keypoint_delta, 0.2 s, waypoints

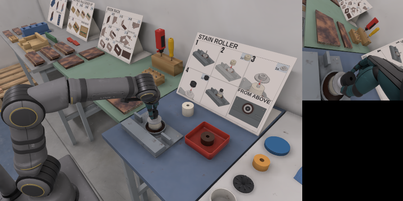R -40 535 635, 0 100 -1, 23 1 97, 25, tips 12 13 105, 12 65 105, 5 37 62. Base. Camera 630, -5 60 80, 100 9 0

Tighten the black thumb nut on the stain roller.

R500499499531501500472500504t500500500i500500500m500500500 B500500500
